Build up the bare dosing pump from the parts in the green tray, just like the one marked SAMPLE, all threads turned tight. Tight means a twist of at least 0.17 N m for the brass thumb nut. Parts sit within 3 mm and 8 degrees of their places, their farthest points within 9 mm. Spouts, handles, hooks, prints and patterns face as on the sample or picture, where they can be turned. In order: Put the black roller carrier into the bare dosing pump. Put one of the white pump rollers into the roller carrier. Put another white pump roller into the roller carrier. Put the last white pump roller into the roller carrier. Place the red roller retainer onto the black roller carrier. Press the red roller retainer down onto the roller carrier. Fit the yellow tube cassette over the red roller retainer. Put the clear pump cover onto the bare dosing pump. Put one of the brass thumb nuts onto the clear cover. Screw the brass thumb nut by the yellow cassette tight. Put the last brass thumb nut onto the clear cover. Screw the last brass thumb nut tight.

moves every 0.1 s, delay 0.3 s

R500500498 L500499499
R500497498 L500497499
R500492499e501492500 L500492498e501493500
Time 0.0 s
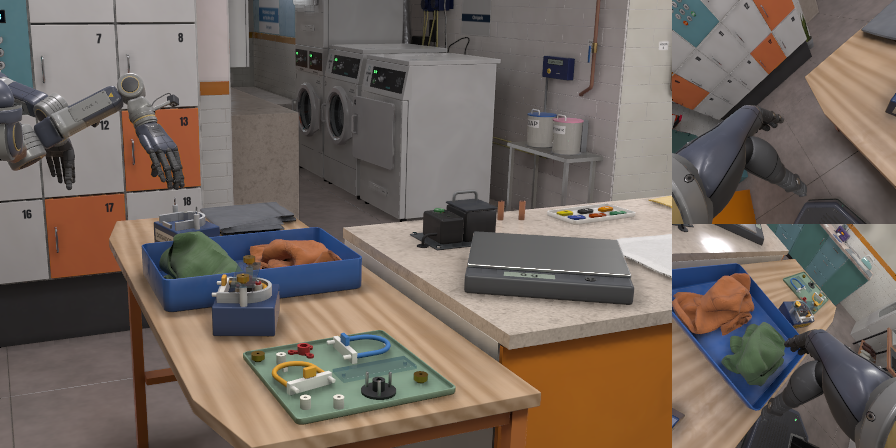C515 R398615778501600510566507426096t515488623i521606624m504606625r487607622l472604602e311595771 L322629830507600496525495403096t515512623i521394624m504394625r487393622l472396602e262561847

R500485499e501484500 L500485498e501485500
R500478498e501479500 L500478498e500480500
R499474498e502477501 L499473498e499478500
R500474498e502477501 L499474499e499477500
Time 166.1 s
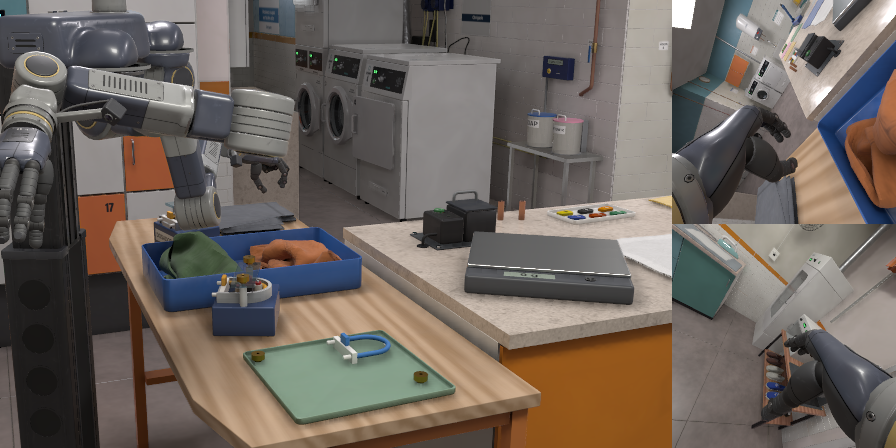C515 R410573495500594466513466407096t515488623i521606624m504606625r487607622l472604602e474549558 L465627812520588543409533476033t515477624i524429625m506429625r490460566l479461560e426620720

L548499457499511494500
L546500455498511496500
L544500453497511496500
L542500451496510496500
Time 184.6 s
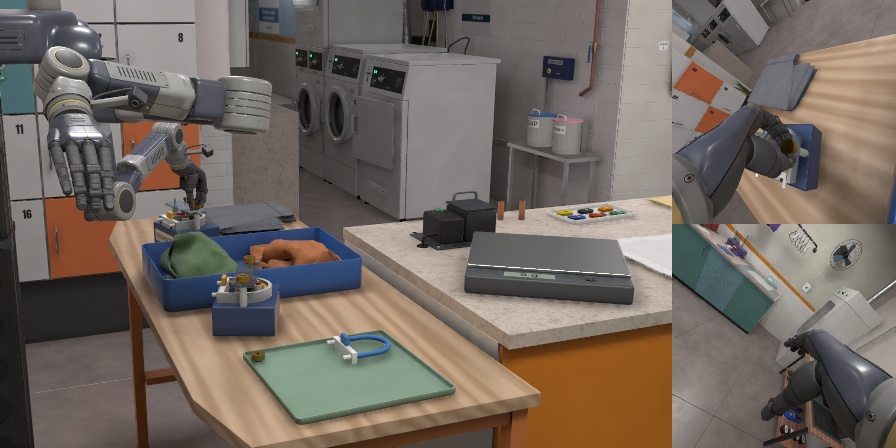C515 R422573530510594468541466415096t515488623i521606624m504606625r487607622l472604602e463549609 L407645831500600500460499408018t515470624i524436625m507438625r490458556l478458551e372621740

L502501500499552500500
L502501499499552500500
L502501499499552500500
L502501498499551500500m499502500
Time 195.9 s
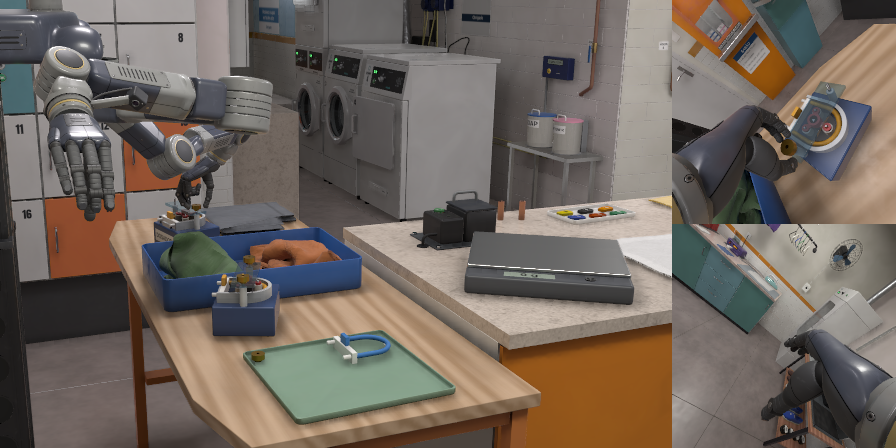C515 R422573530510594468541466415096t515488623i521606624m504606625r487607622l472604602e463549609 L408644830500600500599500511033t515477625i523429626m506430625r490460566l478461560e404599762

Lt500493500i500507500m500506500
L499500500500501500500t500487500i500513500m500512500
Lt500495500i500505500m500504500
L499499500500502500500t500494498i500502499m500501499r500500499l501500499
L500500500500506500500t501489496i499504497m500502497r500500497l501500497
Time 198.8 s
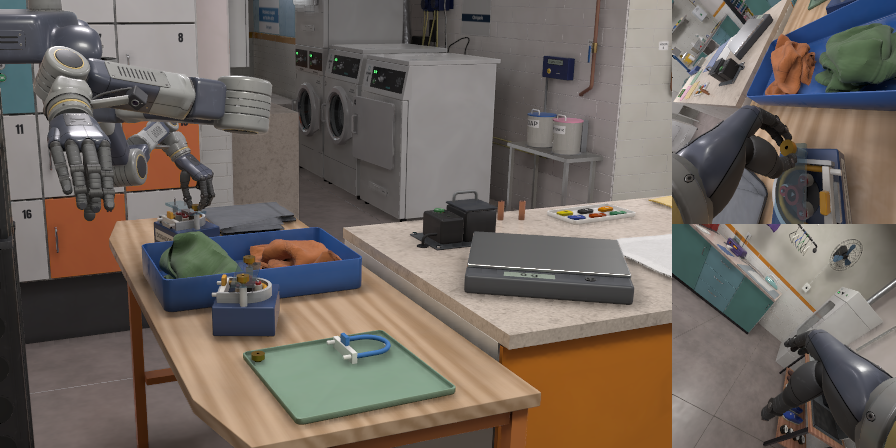C515 R422573530510594468541466415096t515488623i521606624m504606625r487607622l472604602e463549609 L408645831500600501413499549019t517471624i523436625m506437624r490458556l478458551e373607774

hold
Lt499489497i499505499
L501499499500498501500t500495499i500502500m500501500
L501498499500493501500t500501500i500499500m500499500
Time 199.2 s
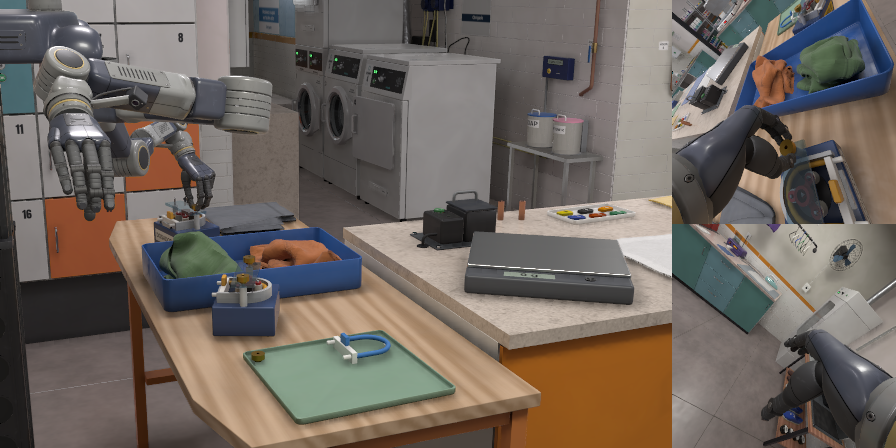C515 R422573530510594467541466415096t515488623i521606624m504606625r487607622l472604602e463549609 L408645831500600500425500566019t516470624i524436625m506436625r490457556l478458551e374603779

L501499498500485500500t500502500i500498500m500498500
L501499498500470500500t500503500i500497500m500497500
L500500498499456500500t500503500i500496500m500496500
L499500498499449500500
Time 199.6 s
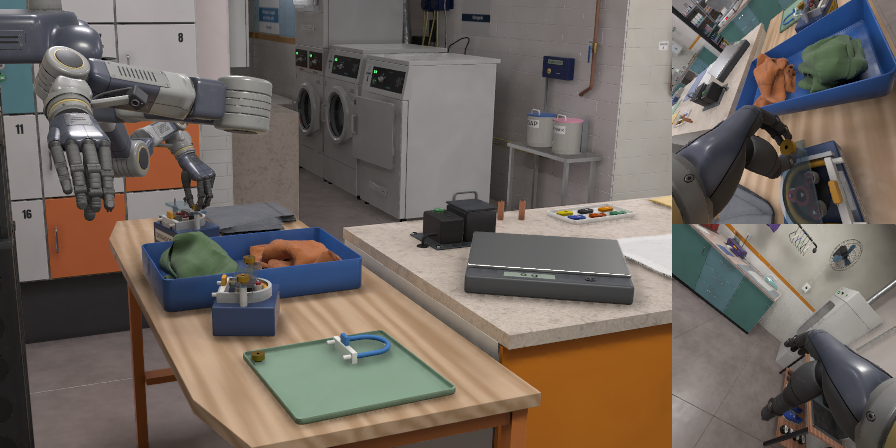C515 R422573530510594467541466415096t515488623i521606624m504606625r487607622l472604602e463549609 L408645831500600500422499563021t516472624i524435625m506436625r490457556l478458551e374604778

L499500499500448500500m500498500
L499499499500448500500t500501500m500498500r500501504l500501503
L499499499500448500500
L500500500500448500500
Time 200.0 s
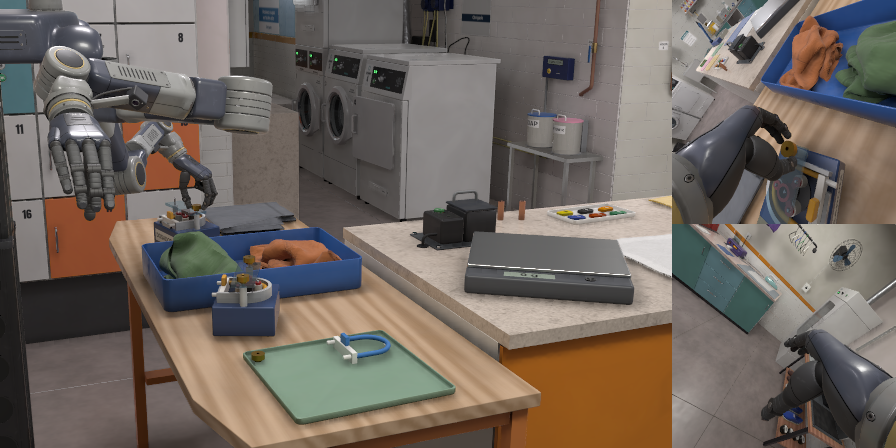C515 R422573530510594467541466415096t515488623i521606624m504606625r487607622l472604602e463549609 L408645830500600500400500508029t515476624i524431625m506432625r490457556l478458551e373613764

L500500500500448500500i500499500r500500503l501502503
L499500500500449500500r500499503l501502503
L499500500500450500500r499499503l500500502
L500500501500449500500r500500502l500500502
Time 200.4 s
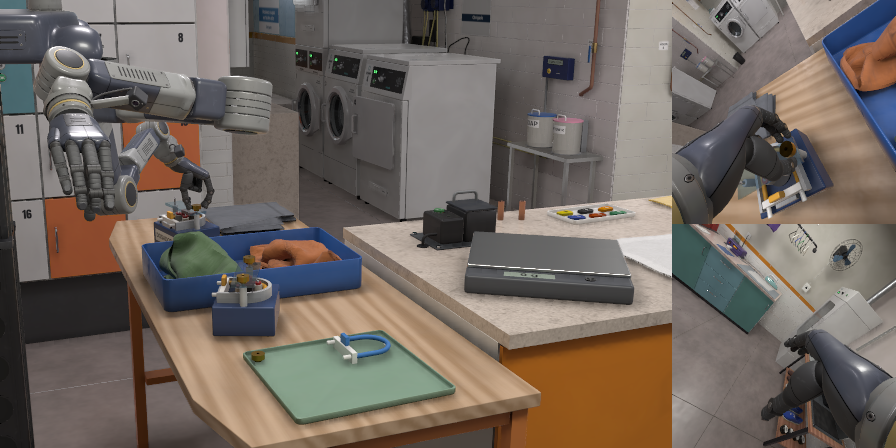C515 R422573530510594467541466415096t515488623i521606624m504606625r487607622l472604602e463549609 L408645830500600499424499436031t515476624i524431625m506430625r490458560l478459553e371620746

L500499501500448500500
L499500501500447500500r500501501l500500502
L499500501500447500500r500501501
L499500500500447500500r500501501l500500502
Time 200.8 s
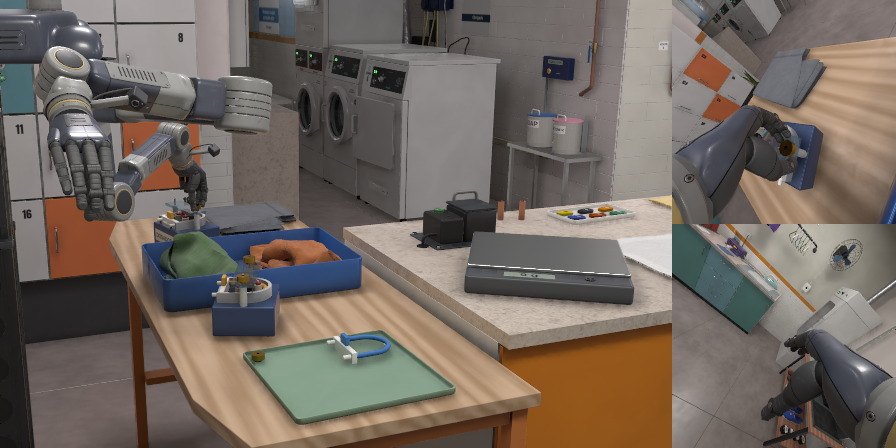C515 R422573530510594468541466415096t515488623i521606624m504606625r487607622l472604602e463549609 L408645830500600499489499401032t515476624i524430625m506430625r490457563l478460556e372621740

L499500500499447500500r500501501l501500501
L499500500499447500500r500501501
L498500500499448500500r500501501
L498499499499455500500r500500501
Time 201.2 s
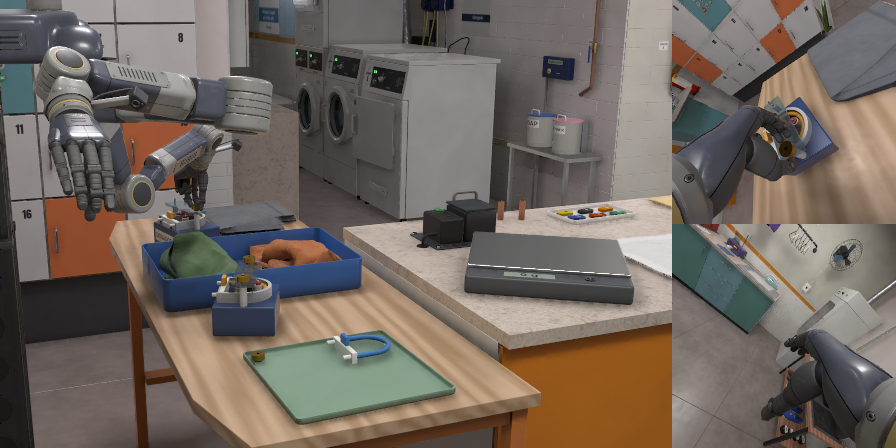C515 R422573530510594468541466415096t515488623i521606624m504606625r487607622l472604602e463549609 L408644831501600501563500422032t515476624i524430625m506430625r490459564l478461559e384617746

L499499499499465500500r500500501
L499499499500479500500
hold
hold
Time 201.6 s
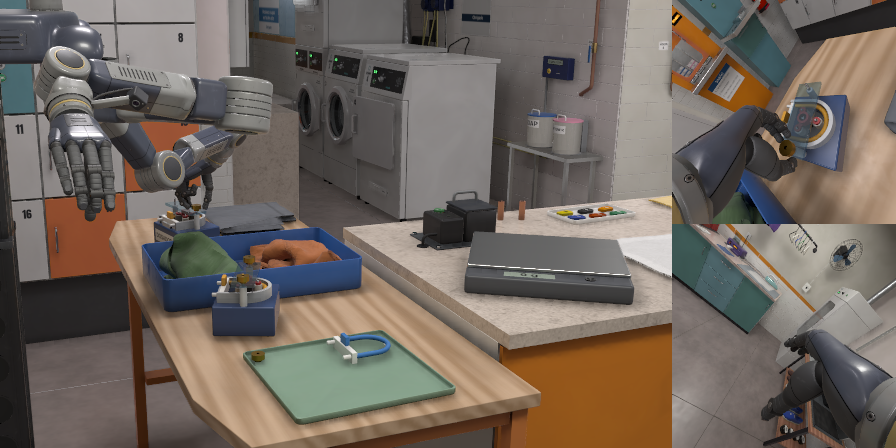C515 R422573530510594468541466415096t515488623i521606624m504606625r487607622l472604602e463549609 L408645831501600500599499486032t515476624i524430625m506430625r490460565l479460559e399605758

hold
L499500500499501500500t500496500i500503500m500502500
Lt500488500i500512500m500511500
L499500501500501500500i500512500
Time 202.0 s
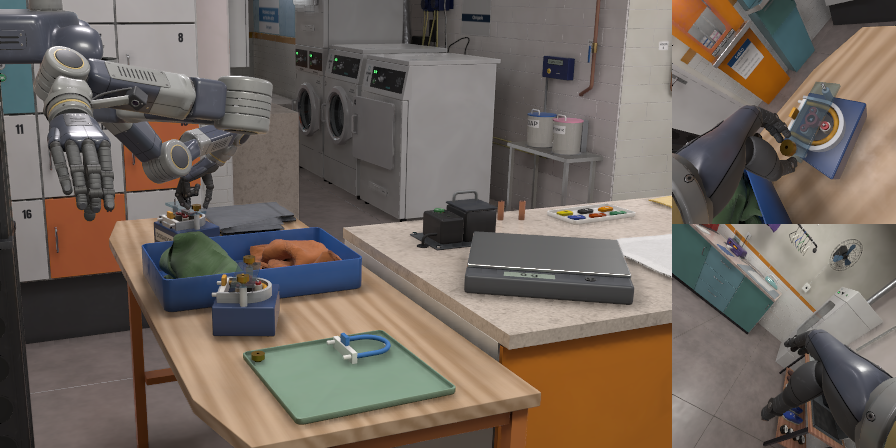C515 R422573530510594468541466415096t515488623i521606624m504606625r487607622l472604602e463549609 L408644830500600501600500505032t515476624i524430625m506430625r490460566l479460559e401601761

L499499500500502500500t500498500i500501500m500499500
L499500500500506500500t501494497i499501498m500499498r500500499l500500499
L499500500500512500500t502489496i498503498m500502498r500500497l500500497
L499500500500528500500t501488496i499505498m500504498
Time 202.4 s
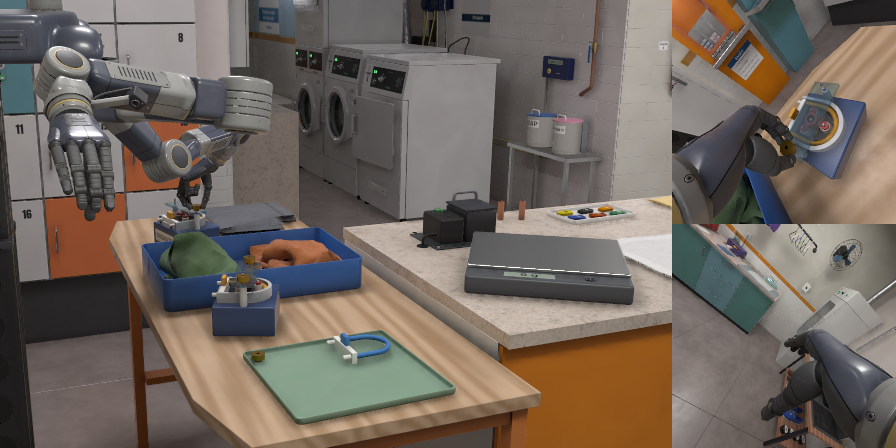C515 R422573530510594467541466415096t515488623i521606624m504606625r487607622l472604602e463549609 L408644830500600500600500504020t515471625i524436626m506436626r490460566l479460559e401601762

L499499500500544499500t501488497i499507499m500505499r500500497
L499499500500551499500i499507498r500500497l501499498
L499499500501553500500l501499498
L499500501501553500500r500500497l501499498
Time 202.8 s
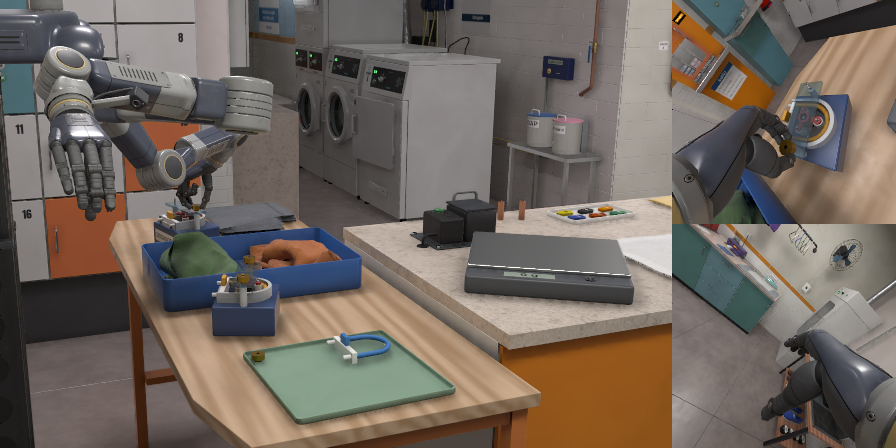C515 R422573530510594467541466415096t515488623i521606624m504606625r487607622l472604602e463549609 L408645831500600499596500472020t515469624i524435625m506435624r490460563l479460557e398606757

L500500501500552500500l500500498
L500500500500552500500i499505499r500499497l500500498
L500500500500553500500
L500500500500552500500r500499498l500499498
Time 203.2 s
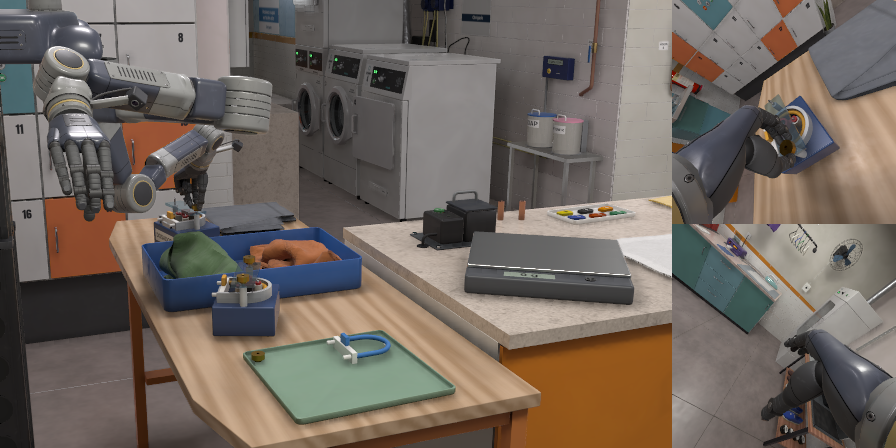C515 R422573530510594468541466415096t515488623i521606624m504606625r487607622l472604602e463549609 L408645830500600500548500412019t515470624i523436625m506436625r490460560l479459554e382618745

L500500500500550499500
L500500500500550499500r499499499
L500500500500551500500
L500500500500551500500
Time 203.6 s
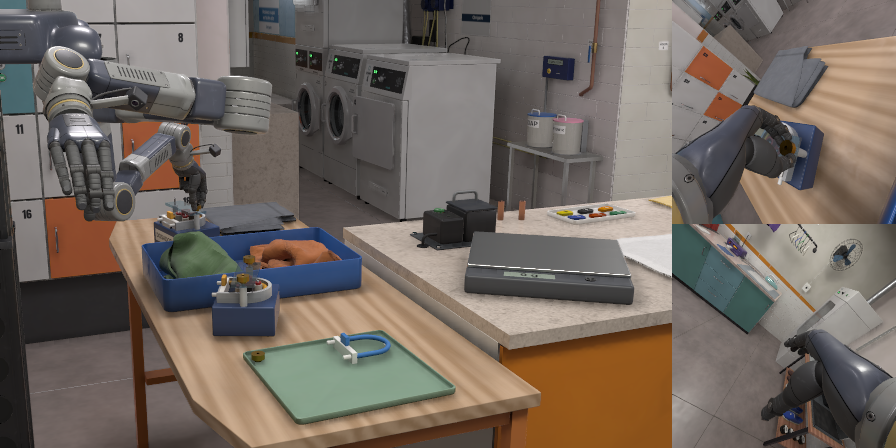C515 R422573530510594468541466415096t515488623i521606624m504606625r487607622l472604602e463549609 L408645830499600499472499404019t515470624i523436625m506436625r490459557l479459552e371621740

L501500500500552499500r500499499
L501500500500553499500
L501500500500554500500
L501500500499554500500
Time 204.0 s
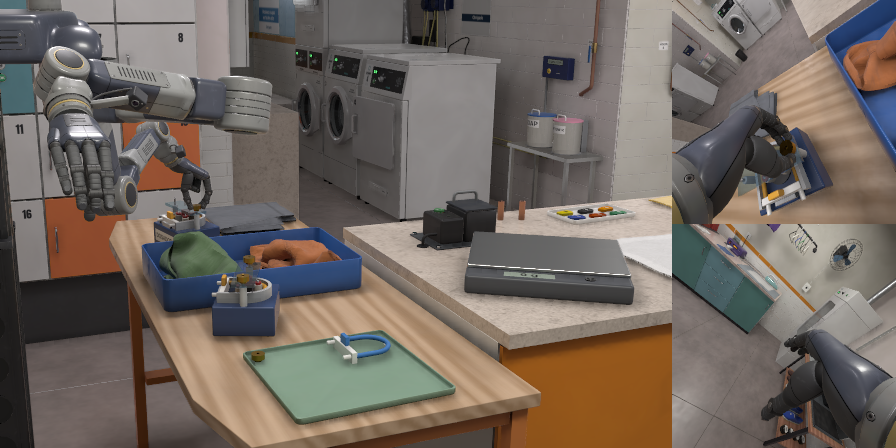C515 R422573530510594468541466415096t515488623i521606624m504606625r487607622l472604602e463549609 L408645830499600500419499441019t515470624i523436625m506436625r490458557l478458551e372620747

L500500499499553500500
L500500499499546500500t498487496m500502499
L500499499499537500500
L500499499500523500500
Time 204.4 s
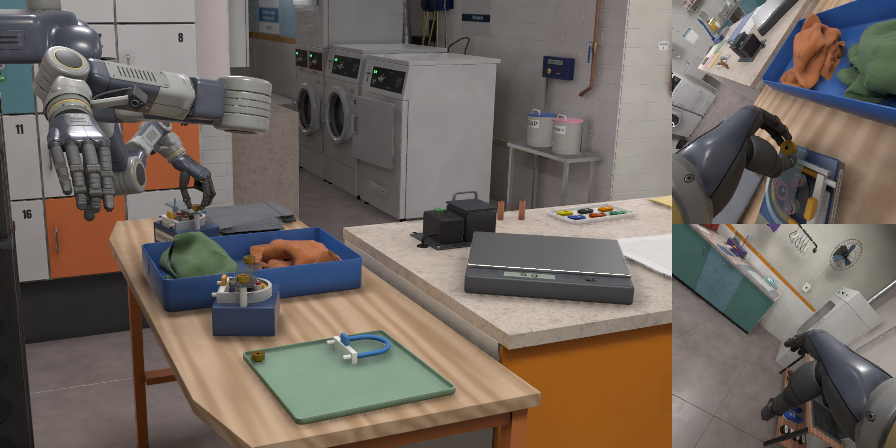C515 R422573530510594468541466415096t515488623i521606624m504606625r487607622l472604602e463549609 L408645831500600501401500516019t517471625i523436625m506437624r490458556l478458551e374612766

hold
L500499498500502501500
hold
Lt498490497i500505498
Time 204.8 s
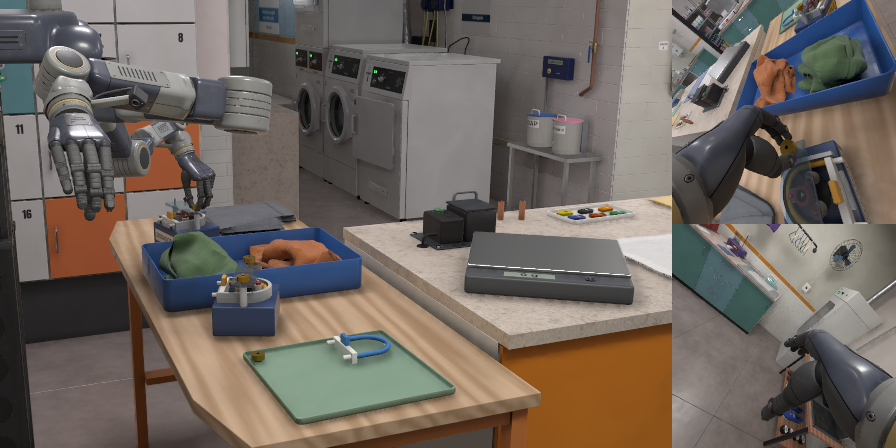C515 R422573530510594467541466415096t515488623i521606624m504606625r487607622l472604602e463549609 L408645831501600500424500565019t516470624i523436625m506436624r490458556l478458551e374603778

L501500499t500496499i500502500m500501500
L501499499500498500500t501500500i500499500m500499500
L501499499500494500500t500502500i499498500m500498500
L500500499499488500500t500503500i499497500m500497500
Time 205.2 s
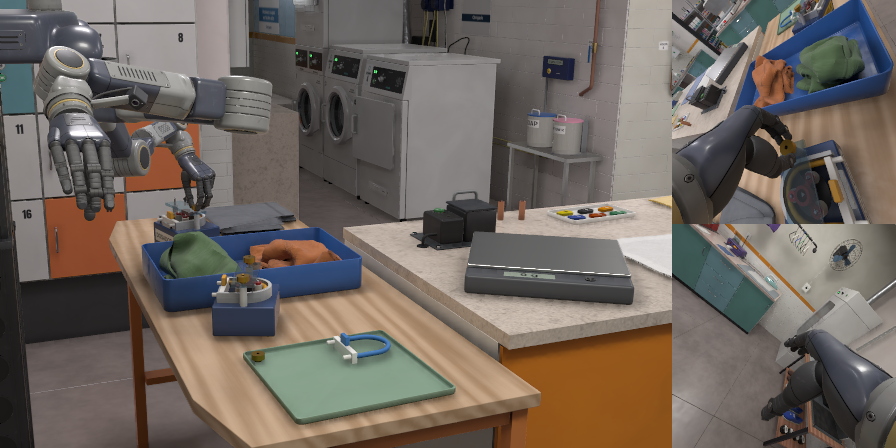C515 R422573530510594467541466415096t515488623i521606624m504606625r487607622l472604602e463549609 L408645831500600501425500566019t516470624i524436625m506436625r490458556l478458551e374603778

L500500499499474500500t500503500i500496500m500496500
L500500498500458501500t500503500i500496500
L499500498500450501500
L499499498500448500500
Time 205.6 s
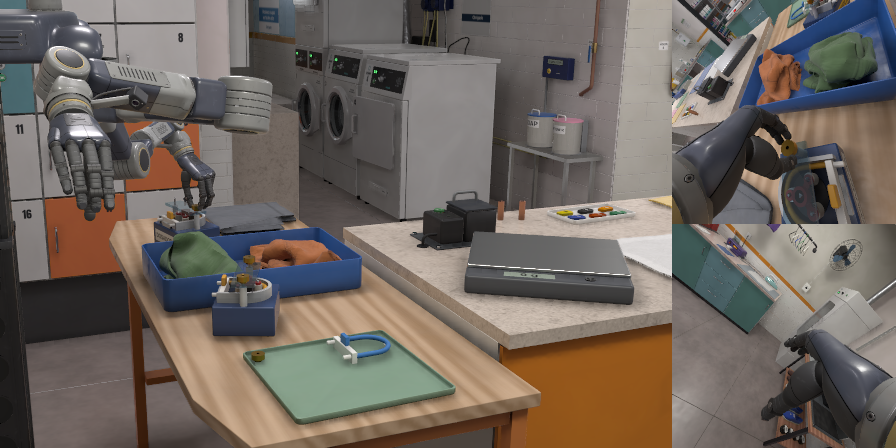C515 R422573530510594467541466415096t515488623i521606624m504606625r487607622l472604602e463549609 L408645831500600500416500555026t516474624i523433625m506433625r490458556l478458551e374604777

L499499499500448500500r500501502l500501501
L499500500500448500500t499500500m500499500r500501504l500501503
L499500501500448500500l501503504
L500500500500448500500r500501506l501501505
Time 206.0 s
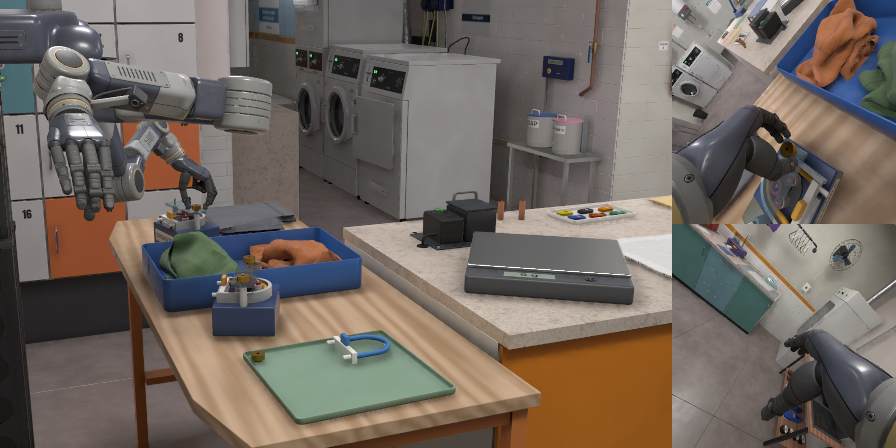C515 R422573530510594467541466415096t515488623i521606624m504606625r487607622l472604602e463549609 L408645830500600500401500483031t516476624i523430625m506431625r490458556l478458551e374615760

L500499500500448500500m500499501
L499499500501449500500r500501505l500500503
L499500501501449500500r500500502
L500500501500449500500r500500502l500500502
